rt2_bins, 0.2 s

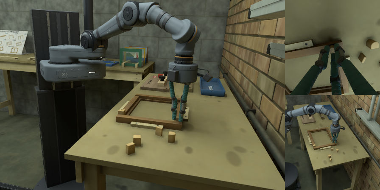R 626 276 900, 1 0 -100, 98 -22 1, 17. Base. Camera 1198 -239 1208, -81 50 -29, 52 86 4

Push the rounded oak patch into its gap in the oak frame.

0 128 128 129 128 128 128 192 128 128 128
